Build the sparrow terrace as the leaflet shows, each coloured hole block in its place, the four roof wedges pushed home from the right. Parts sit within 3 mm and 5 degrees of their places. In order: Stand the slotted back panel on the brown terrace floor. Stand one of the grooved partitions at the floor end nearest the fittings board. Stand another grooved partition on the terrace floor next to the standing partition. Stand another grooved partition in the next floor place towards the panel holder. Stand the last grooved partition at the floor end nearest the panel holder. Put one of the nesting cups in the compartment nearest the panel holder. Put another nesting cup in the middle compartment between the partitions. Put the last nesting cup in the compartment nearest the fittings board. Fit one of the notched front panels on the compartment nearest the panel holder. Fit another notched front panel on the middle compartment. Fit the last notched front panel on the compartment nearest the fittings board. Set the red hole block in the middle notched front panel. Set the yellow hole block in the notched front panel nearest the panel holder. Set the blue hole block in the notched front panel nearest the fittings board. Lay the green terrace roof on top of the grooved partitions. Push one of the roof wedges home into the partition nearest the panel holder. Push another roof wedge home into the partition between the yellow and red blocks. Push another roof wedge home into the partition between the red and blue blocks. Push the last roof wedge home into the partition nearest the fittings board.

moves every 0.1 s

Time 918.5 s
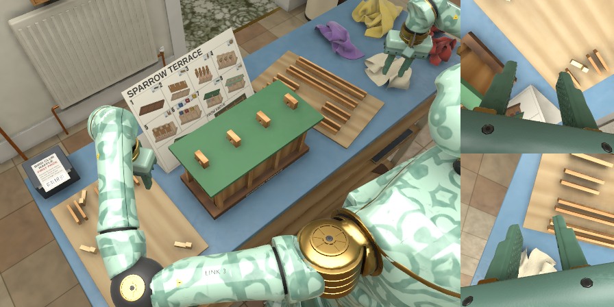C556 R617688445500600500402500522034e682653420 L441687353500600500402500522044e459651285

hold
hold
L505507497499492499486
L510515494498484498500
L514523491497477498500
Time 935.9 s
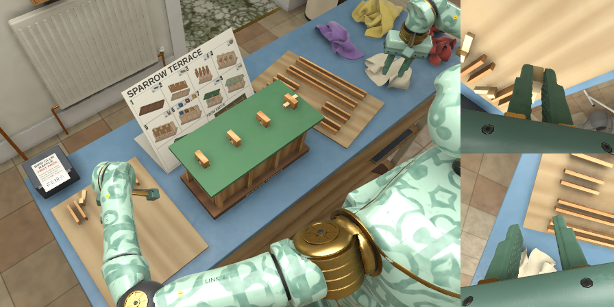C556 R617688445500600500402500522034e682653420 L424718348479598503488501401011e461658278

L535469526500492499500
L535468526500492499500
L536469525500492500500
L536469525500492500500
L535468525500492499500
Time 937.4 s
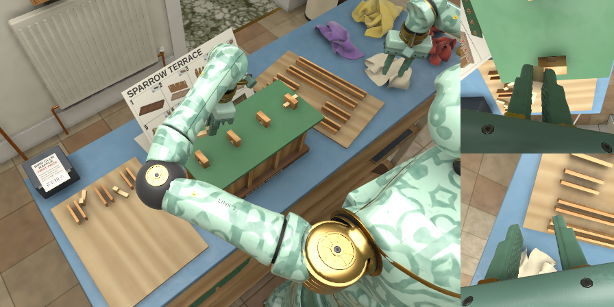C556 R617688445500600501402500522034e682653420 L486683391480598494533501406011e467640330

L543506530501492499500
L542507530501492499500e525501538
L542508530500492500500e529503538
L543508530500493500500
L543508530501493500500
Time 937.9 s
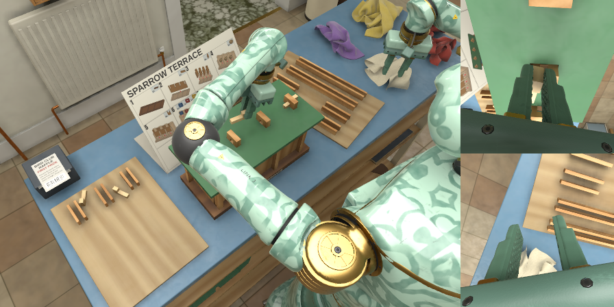C556 R617688445500600501402500522034e682653420 L509686407481598490547500412011e482639351

L543508530501492499500
L542508530501492499500
L540508528501493500500
L535511525501494500500
L523517516501495500500
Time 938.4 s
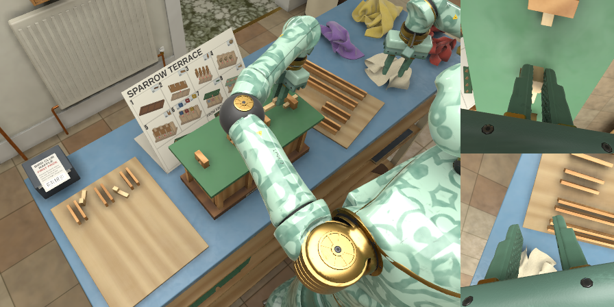C556 R618688445500600501402500522034e682653420 L532691422482598488559501419011e505640366

L510523506501497499500
L500522500
L495516497
L497508497501500500500
hold
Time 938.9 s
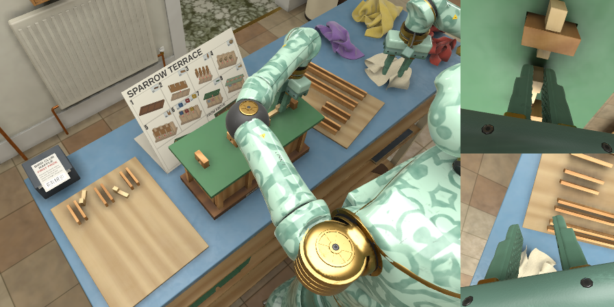C556 R617688445500600500402500522034e682653420 L533701423484598489561501421011e506646367

hold
hold
L498500498
L496500497
L495501496
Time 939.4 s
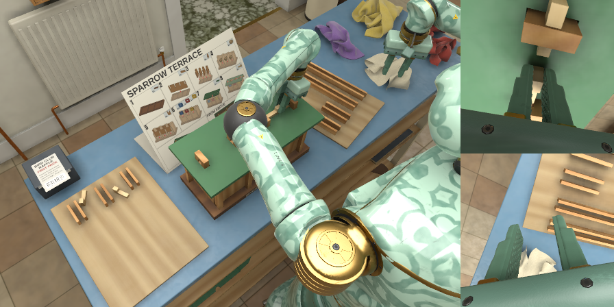C556 R618688445500600500402500522034e682653420 L532701423483598489561501421011e505646367

L495501495
L496500496500500499500e493504496
L497499497
L498500498
L499500498
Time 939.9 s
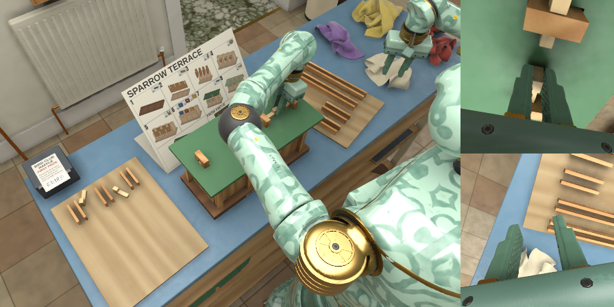C556 R618688445500600500402500522034e682653420 L530701421484598489561501421011e502647365

hold
hold
L495499495
L489499491
L487499490499500501500
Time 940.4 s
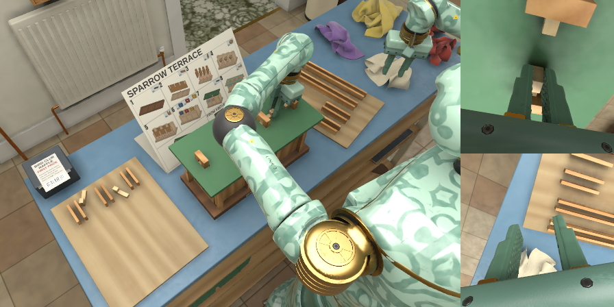C556 R618688445500600500402500522034e682653420 L527701419484598489561501421011e499647364

L489500490
L492500493
L494499495
hold
hold
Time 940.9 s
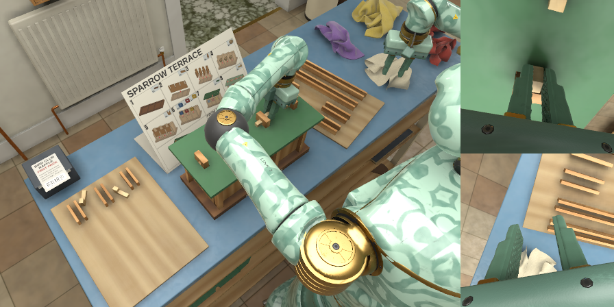C556 R618688445500600500402500522034e682653420 L524701416484598488561501421011e495647361

hold
L499499499500500500515
hold
hold
hold
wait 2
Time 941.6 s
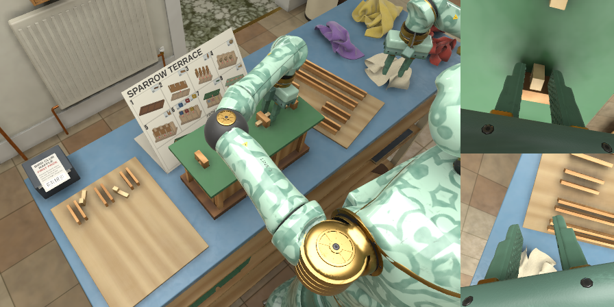C556 R618688445500600500402500522034e682653420 L524701416484598488561501421026e495646361

L501491501
L502480502
L503469501
L502463500
L499462499
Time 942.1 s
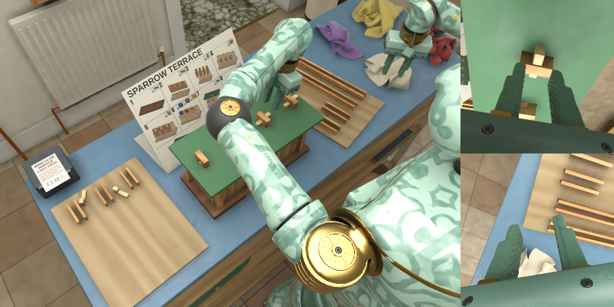C556 R618688445500600500402500522034e682653420 L525687417484598488561501421026e496638362

L498465498
L498473498
L499481498
L499490499
hold
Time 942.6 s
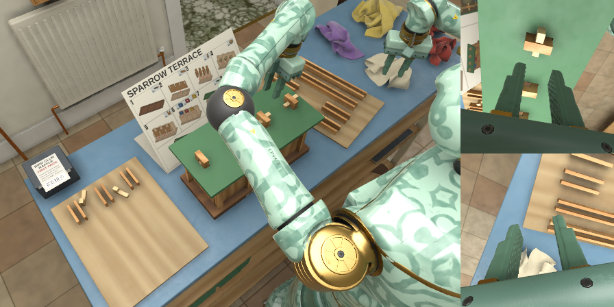C556 R618688445500600500402500522034e682653420 L524676416484598488561501421026e497629360

hold
hold
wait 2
B498504496
B495510489
L500499498 B492518481
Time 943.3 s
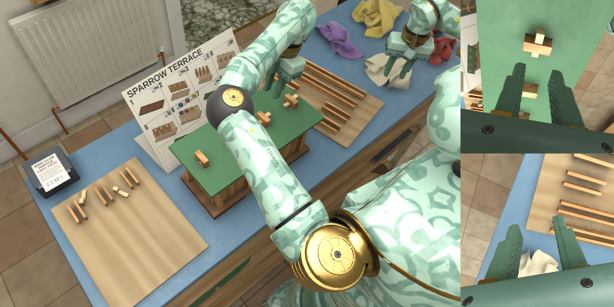C556 R619688442500600500403500524034e682653417 L525676416483598488559500420026e496629360

B490525474
B487531467
B485536461
B483541456
B481545453
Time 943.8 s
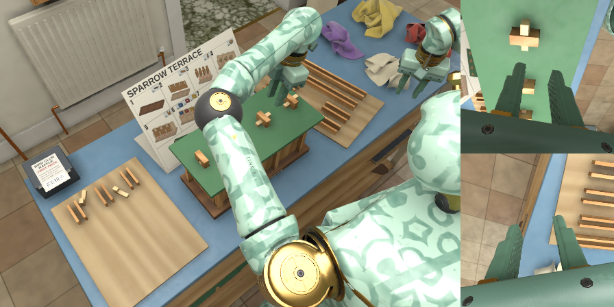C556 R623688422500600500407499537034e683653390 L526676409482598491548501412026e491629358

B480548450
B480550448
B481550448
B481549449
B481546451
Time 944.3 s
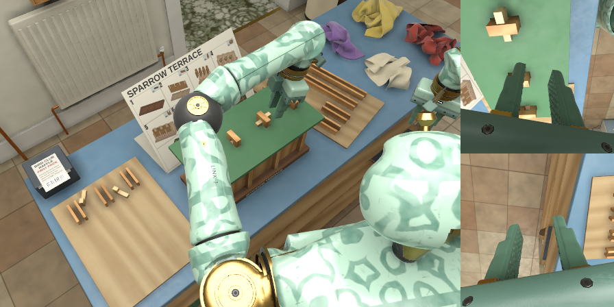C556 R623688394500600501416500555034e676653351 L526676399480598495530501405026e482629357

B482543454
B484539458
B486534464
B488528470
B490522477
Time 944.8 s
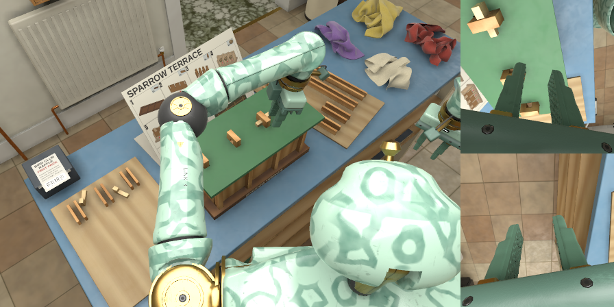C556 R620688373500600501425500566034e666653322 L525676393480598497516501401026e475629357

B493515485
B497507493
hold
L501500501
hold
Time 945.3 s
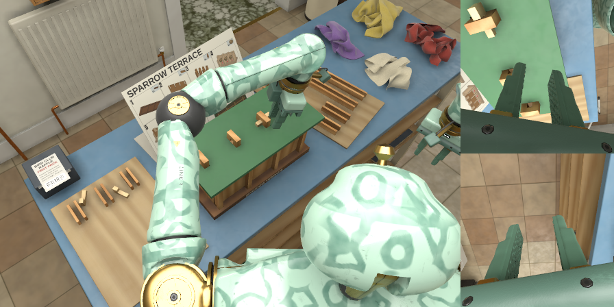C556 R620688371500600500426500567034e664653317 L525676392480598498514501401026e473629357

hold
hold
hold
hold
L490499498500501500491
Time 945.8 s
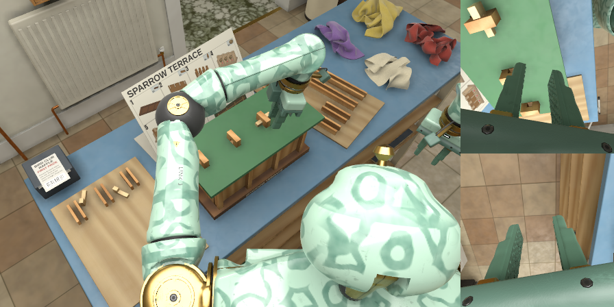C556 R620688371500600501426500567034e664653317 L524676392480598498514501401026e473629357

L477498496500503499500
L464498495500504498500
L455499494500505498500
L450500494500506498500
L448500493499507498500
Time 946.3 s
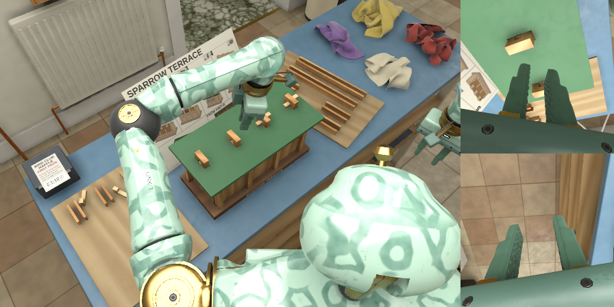C556 R620688371500600501426500567034e664653317 L502676390483599500505501400017e452630353

L447500493499507498500e452511482
L447501493500506498500e455515479
L448505493500506498500
L448509493499507498500
L450514493499507498500
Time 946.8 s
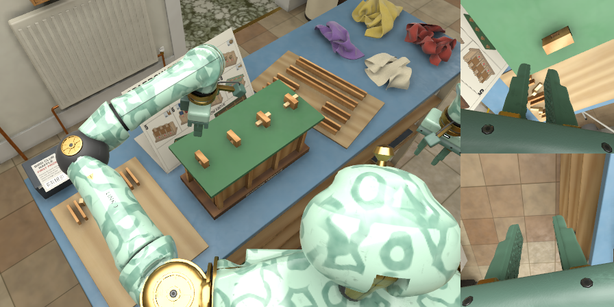C556 R620688371500600501426500567034e664653317 L474679386488599501492500400017e428638342

L452519493500507498500
L454525494500507498500
L456529494499507499500
L460533494499506498500
L462535495500506498500
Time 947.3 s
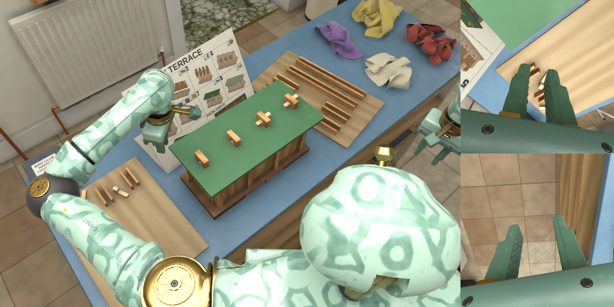C556 R620688371500600501426500567034e664653317 L450694384492600502480500402017e413650327

L463537495500507498500
L464538495500507498500
L464538495500506498500
L464537495499506498500
L464537494499507498500
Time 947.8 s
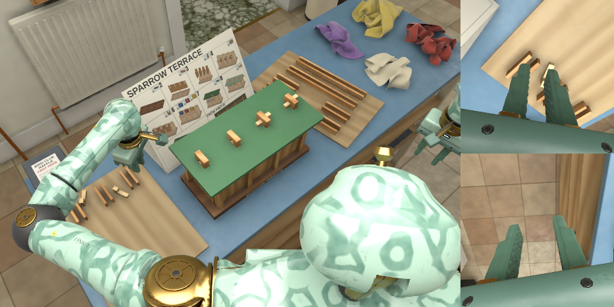C556 R620688371500600501426500567034e664653317 L430715381496600501468499405017e406659314

L464537495500507498500
L465536495500506499500
L467534495500506499500
L472530496500505499500
L478525497500504499500
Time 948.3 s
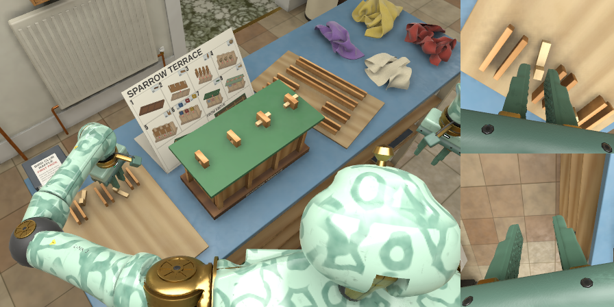C556 R620688371500600501426500567034e664653317 L413733379499600500458500409017e405663309

L487519498500503499500
L495515499
L499508500
hold
hold
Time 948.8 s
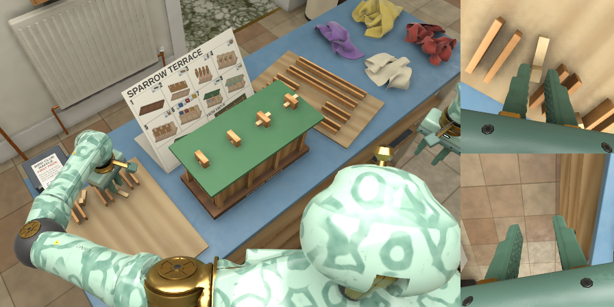C556 R620688371500600501426500567034e664653317 L411739379500600500456500410017e406665309

L500508499
L500517499501501500500
L501518500
L500514500
L500507500
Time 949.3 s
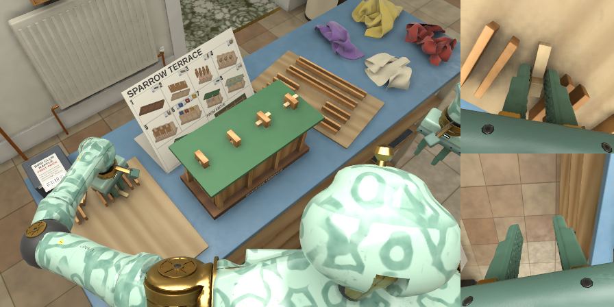C556 R620688371500600501426500567034e664653317 L410746379500600501456501410017e407668310

hold
hold
L500500499500500501483
hold
L500500500500500500500
hold
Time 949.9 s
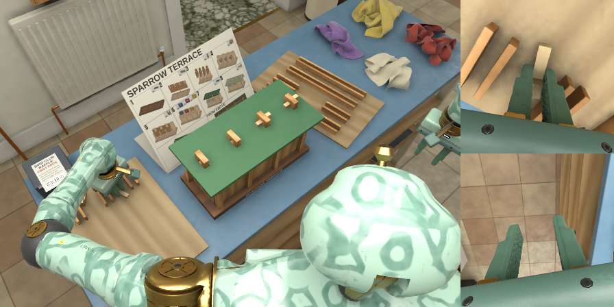C556 R620688371500600501426500567034e664653317 L411746379499600501456500410011e407669310

hold
hold
L501490500
L503479500500501500500
L510471502500507500500
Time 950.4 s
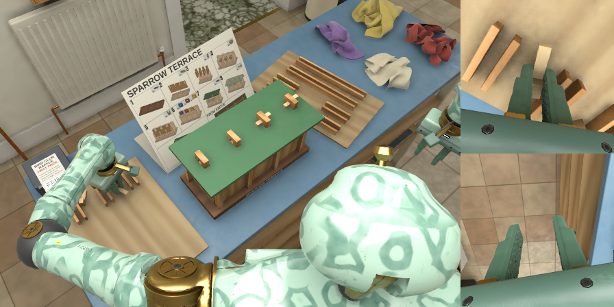C556 R620688371500600501426500567034e664653317 L412741379499600501454501411011e406667309

L519468505500513500500
L525466507500516500500
L527467508499518500500
L528468508499519500500
L528468508500519500500
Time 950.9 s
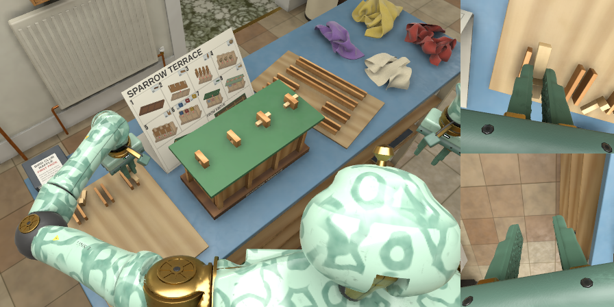C556 R620688371500600501426500567034e664653317 L425723383499600501428500430011e406663312

L528467507500519500500
L527467507500519500500
L527468508499519500500
L528468508499518500500
L528468508500518499500
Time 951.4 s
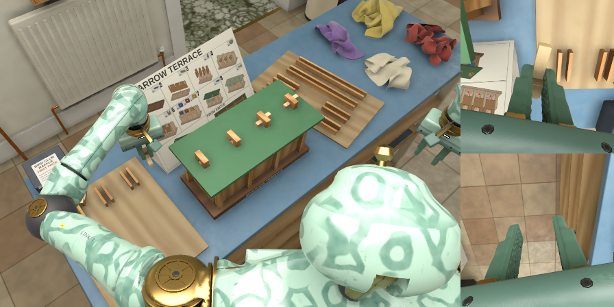C556 R620688371500600501426500567034e664653317 L440705387499600501409500460011e410660320

L528468508500519499500
L528469508500519500500
L529471508500518500500
L530475508500518500500
L531479508499519500500
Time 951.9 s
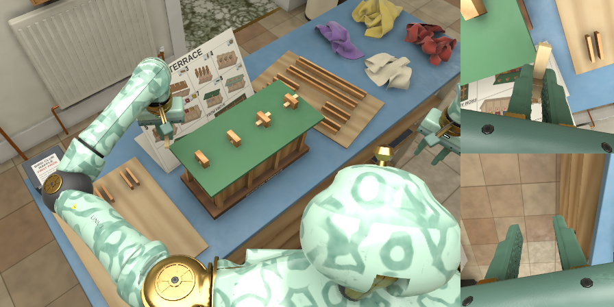C556 R620688371500600501426500567034e664653317 L456690392499600501400499494011e417655331

L532483509499519500500
L533486510500519500500
L535491510501518500500
L536495509500518500500
L537499510500519500500
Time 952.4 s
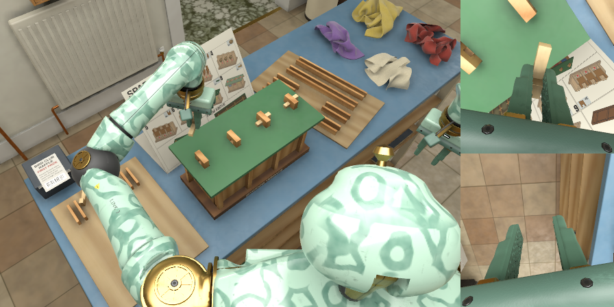C556 R620688371500600501426500567034e664653317 L475685397499600500404499529011e429652343

L538502511500519499500
L539506511500518499500
L540508511501518500500
L541509511501519500500
L541510511500519500500e535506513
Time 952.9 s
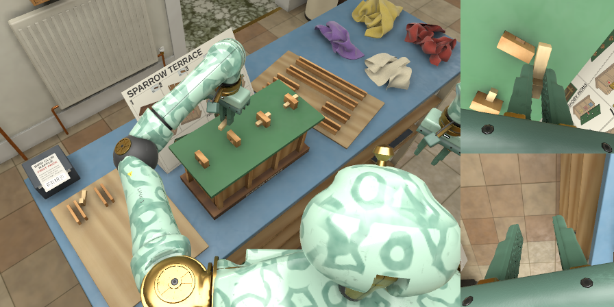C556 R620688371500600501426500567034e664653317 L497689403500600500420500561011e447656352

L540511511500519500500
L536513510501517500500
L524520504501513499500
L511524499501509499500
L501521497
